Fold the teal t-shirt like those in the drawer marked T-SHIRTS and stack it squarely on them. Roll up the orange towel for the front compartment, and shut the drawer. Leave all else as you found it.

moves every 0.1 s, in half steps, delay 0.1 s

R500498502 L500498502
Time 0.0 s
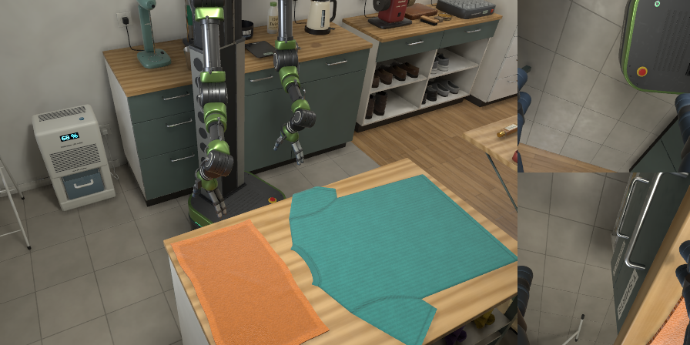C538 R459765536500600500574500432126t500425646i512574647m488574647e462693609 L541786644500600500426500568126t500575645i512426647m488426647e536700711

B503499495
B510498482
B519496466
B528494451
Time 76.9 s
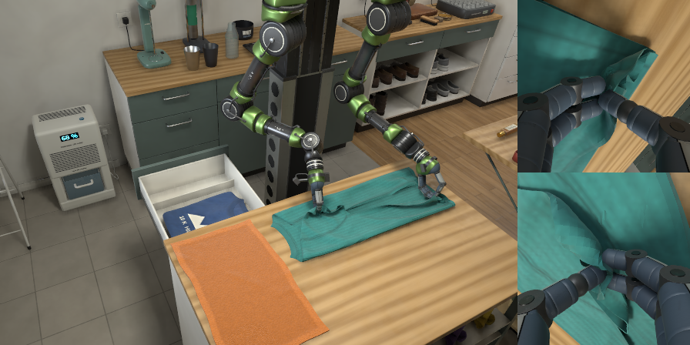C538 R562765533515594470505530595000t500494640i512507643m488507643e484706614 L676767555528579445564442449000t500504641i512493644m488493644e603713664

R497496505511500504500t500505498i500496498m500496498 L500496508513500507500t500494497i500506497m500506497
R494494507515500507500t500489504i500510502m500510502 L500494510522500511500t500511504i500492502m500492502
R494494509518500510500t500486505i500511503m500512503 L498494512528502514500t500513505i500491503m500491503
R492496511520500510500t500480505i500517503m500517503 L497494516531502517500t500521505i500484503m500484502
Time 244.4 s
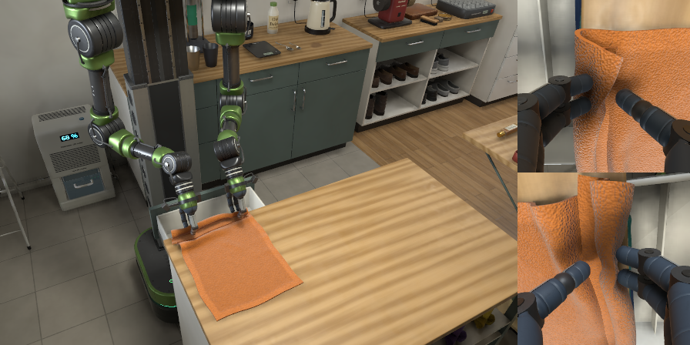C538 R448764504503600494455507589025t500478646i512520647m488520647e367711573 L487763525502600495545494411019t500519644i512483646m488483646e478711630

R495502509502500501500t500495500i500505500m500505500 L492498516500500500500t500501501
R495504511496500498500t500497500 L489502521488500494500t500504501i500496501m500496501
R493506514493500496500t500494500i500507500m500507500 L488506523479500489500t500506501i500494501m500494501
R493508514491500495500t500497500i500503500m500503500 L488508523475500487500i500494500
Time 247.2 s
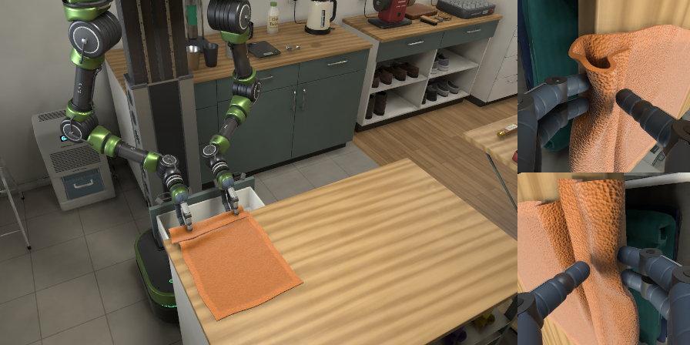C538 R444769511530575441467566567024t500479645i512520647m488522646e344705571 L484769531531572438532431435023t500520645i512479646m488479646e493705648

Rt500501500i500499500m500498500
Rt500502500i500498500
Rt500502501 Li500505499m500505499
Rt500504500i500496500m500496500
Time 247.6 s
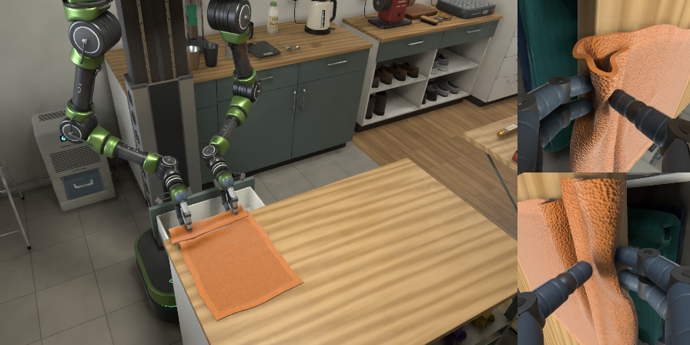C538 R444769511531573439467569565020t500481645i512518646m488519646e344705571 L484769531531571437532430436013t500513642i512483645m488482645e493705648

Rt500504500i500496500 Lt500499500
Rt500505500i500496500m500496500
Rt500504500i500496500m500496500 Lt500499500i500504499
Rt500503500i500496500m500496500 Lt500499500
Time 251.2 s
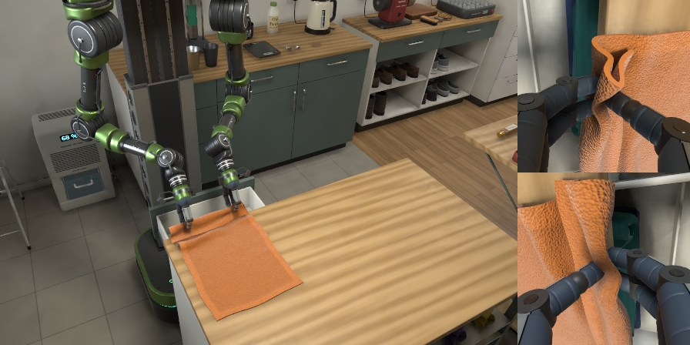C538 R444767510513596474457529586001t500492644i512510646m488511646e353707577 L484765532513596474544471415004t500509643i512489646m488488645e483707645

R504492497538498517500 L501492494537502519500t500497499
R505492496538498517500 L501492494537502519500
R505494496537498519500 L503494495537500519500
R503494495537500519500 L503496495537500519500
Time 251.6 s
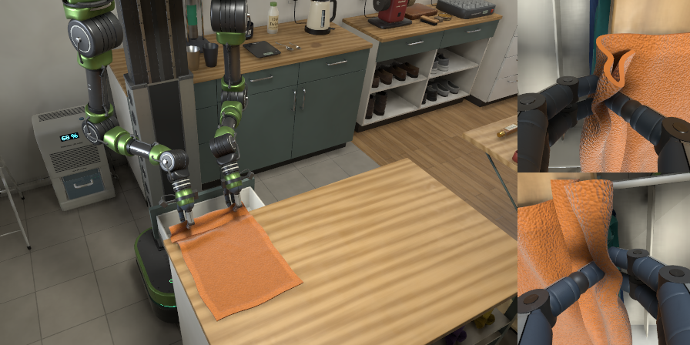C538 R444766510502600495455505589001t500493644i512510646m488511646e363710575 L484764531502600495545495411003t500509643i512489646m488488646e479710636

R503496495537500519500 L504496493539500520500
R504496493539500520500 L504496493537500519500
R504496493537500519500 L504498493537500519500
R504496493537500519500 L504498493537500519500
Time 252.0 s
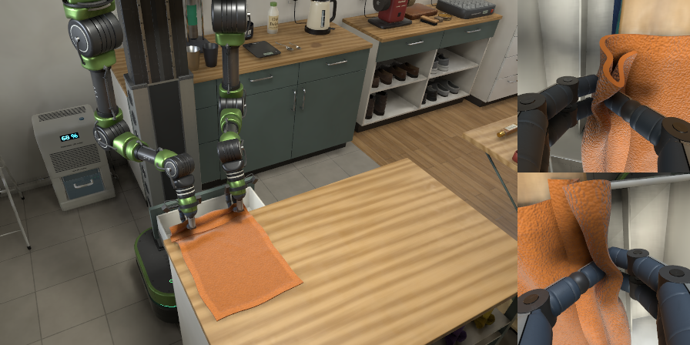C538 R445765510491598517456481588001t500493643i512510647m488511646e374712569 L484764531491598517544519412003t500509643i512489646m488488646e477712622

R503496495536500518500 L504498493536500518500
R503498495536500518500 L504500493537500516500
R504498493536500518500 L504500493537500516500
R504498493536500518500 L505500491536500518500
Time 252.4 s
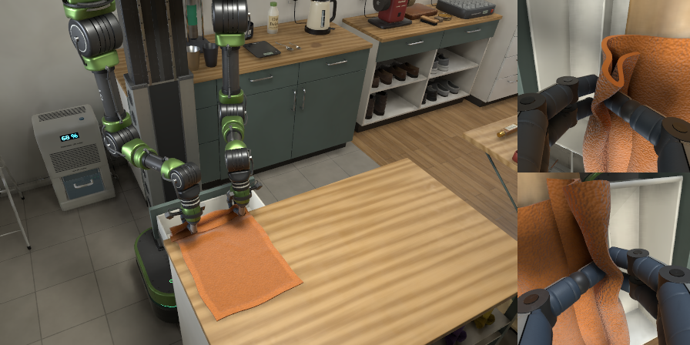C538 R445765509481591537459458581001t500493643i512510647m488511646e384712560 L485764530481591537541542419003t500508643i512488646m488488646e478712609

R505498491536500518500 L505500491536500518500
R505500491536500518500 L505502491536500518500
R505500491536500518500 L505504491536500518500
R504500493536500518500 L505504489536500518500
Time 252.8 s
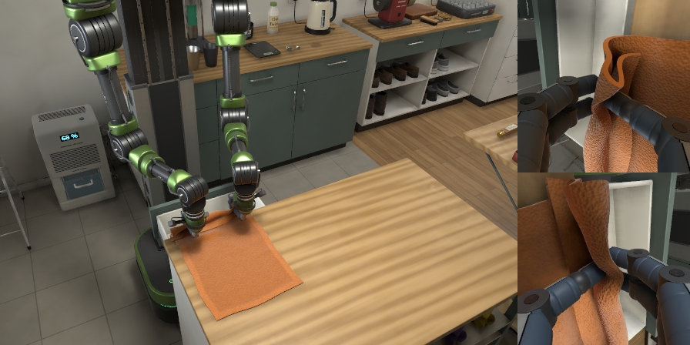C538 R446765508472579555465438570000t500493643i512511647m488511646e394710550 L485764528472579555535562430003t500508643i512488646m488488646e481710595

R504500493537500516500 L505504489536500518500
R504500493532500516500 L505504491532500516500
R503500495523500512500 L503502495523500512500
hold
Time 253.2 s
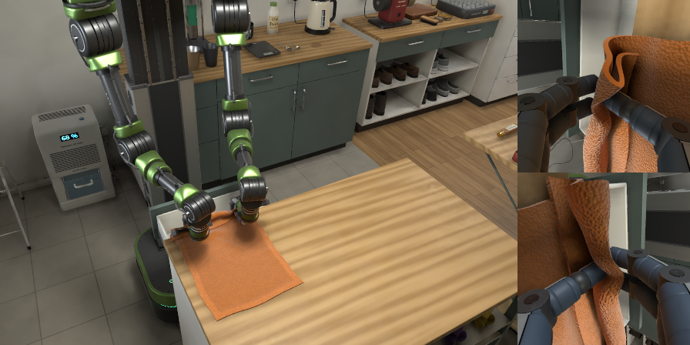C538 R446765506465562570472422556000t500494643i512511647m488511646e402706540 L486765527465562570528578445003t500508642i512488646m488488646e484706582

hold
hold
hold
L500498500
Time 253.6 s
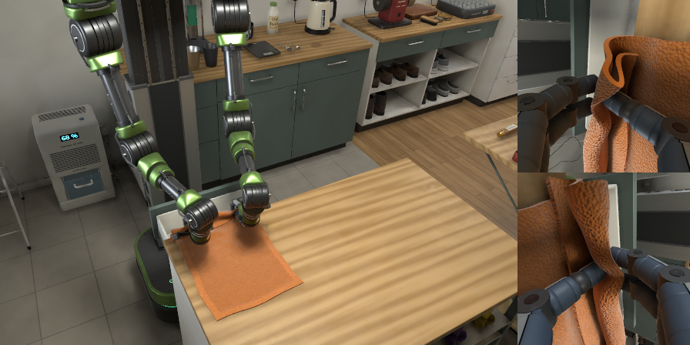C538 R447765506463557573474418551000t500494643i512511647m488512646e405705537 L486765527463557573526582449003t500508642i512488646m488488646e485705579

R500498500
hold
L500498500
R499496502 L500498500
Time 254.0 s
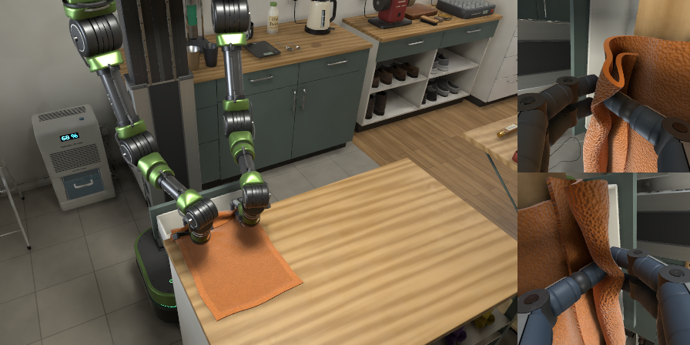C538 R447765506463557573474418551000t500494643i512511647m488512646e405705537 L486765526463557573526582449003t500508642i512488646m488488646e485705578

hold
hold
hold
R501498498491500495500 L502496496491500495500
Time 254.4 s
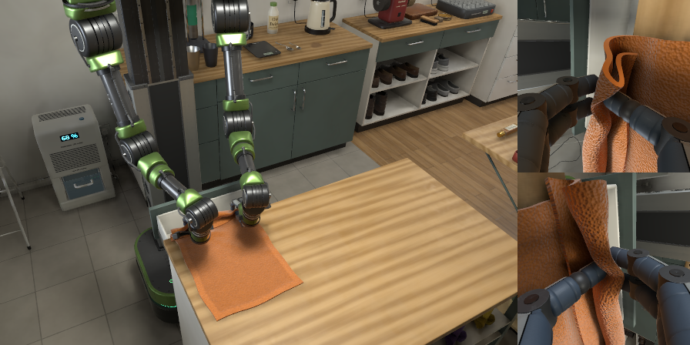C538 R447764506463557573474418551000t500494643i512511647m488512646e405705537 L486765526463557573526582449003t500508642i512488646m488488646e485705578

R503496495480500490500t500501500i500496498m500496499 L504496493480500490500
R504494493473500486500t500496501i500499499m500499500 L504494493473500486500t500499501i500503499m500503499
R504494493472500485500t500491502i500504499m500503500 L504494493472500485500t500504502i500499500m500499500
R504494493472500485500t500491502i500504500 L504494493472500485500t500507503i500497501m500498501
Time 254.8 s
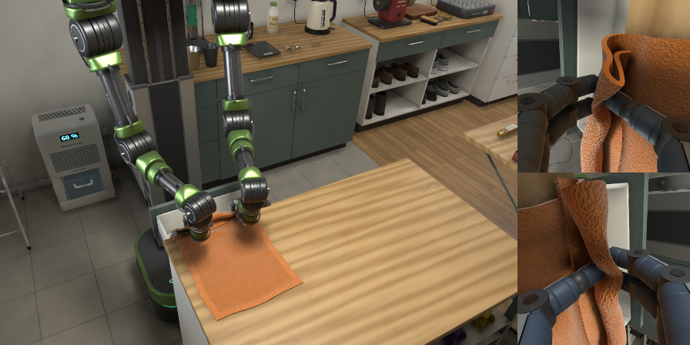C538 R447764505466567566470425560003t500491644i512511647m488512646e402706540 L487764525466567567530575441004t500509643i512488646m488488646e484706582

R505496491472500485500t500492501i500505500m500504500 L505496491472500485500t500509502i500495501m500496501
R504496493472500485500 L504496493470500485500i500496500
R504496493470500485500t500497500i500504500m500504500 L503496495470500485500t500505500i500496500m500496500
R502496496470500485500 L502496496470500485500t500502500
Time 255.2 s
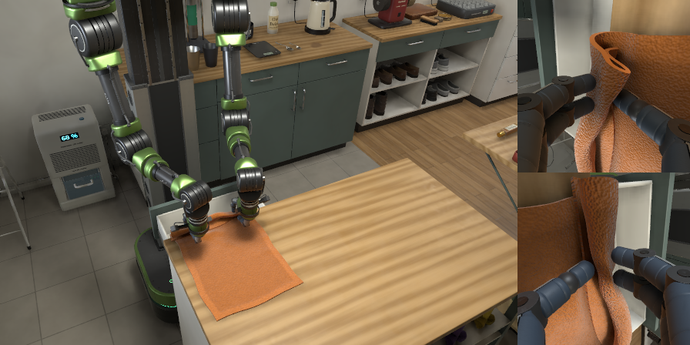C538 R448764503472579554464439571016t500482645i512516646m488515646e397709546 L488764523473579554536561429016t500517646i512484647m488484647e482709589

R501496498470500485500t500497500i500503500m500503500 L501496498472500485500t500502500i500497500m500497500
R500496500472500485500t500498500 L500496500472500485500
R500498500470500485500 L500496500470500485500
R499500502466500483500m500501500 L499498502466500483500t500501500
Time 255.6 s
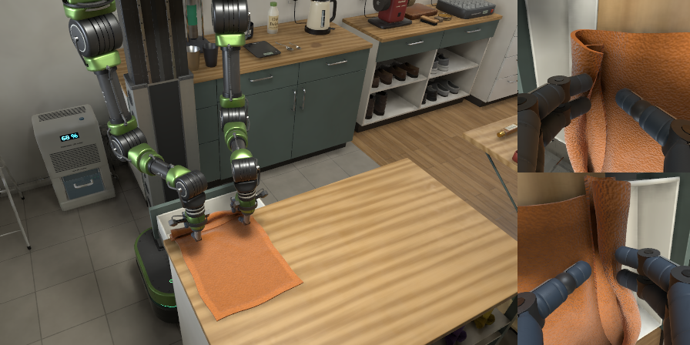C538 R449764502480590540460455580022t500480645i512519646m488519646e391711553 L489764522480589540541545420021t500520645i512481647m488481647e480711598

R498500504463500481500 L498498504463500481500
R497498505461500480500 L497498505461500480500
R497498505459500479500 L497498505459500479500
R497498505457500478500 L497498505459500479500
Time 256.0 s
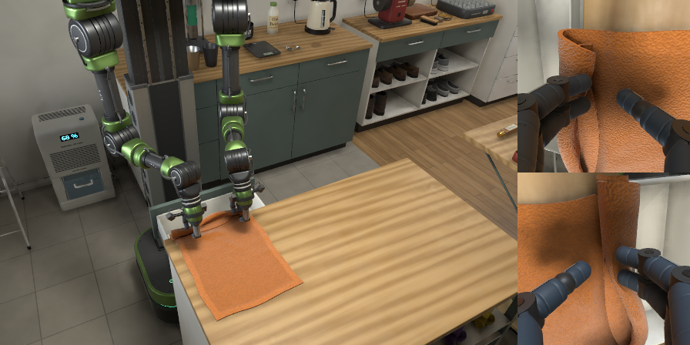C538 R449764502490598520456478587022t500480645i512519646m488519646e383712561 L489764522490598520544522413022t500520646i512481647m488481647e478712610

R497498505457500478500 L497500505457500478500
R497500505457500478500 L497500505457500478500
R497500505461500480500 L497500505458502481500
R497500505472500485500 L497500505471502487500
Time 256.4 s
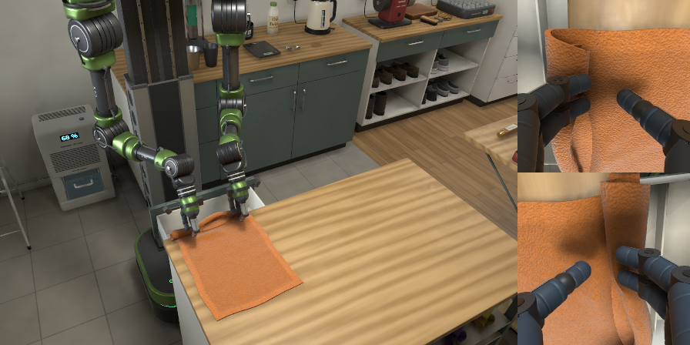C538 R449764502502600495455505589022t500480645i512519646m488519646e372712570 L489764522503600496546495411022t500520646i512481647m488481647e478712624

hold
L499498502495500497500
hold
L500500500
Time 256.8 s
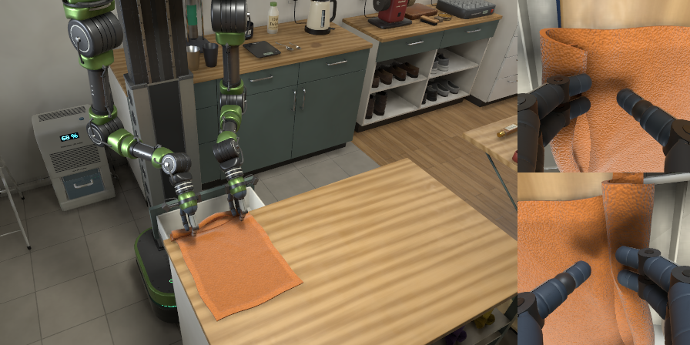C538 R449764502507599486456516588022t500480645i512519646m488519646e366711573 L489764522507599486544484412022t500520646i512481647m488481647e478711631

hold
hold
hold
R498500504 L498500504
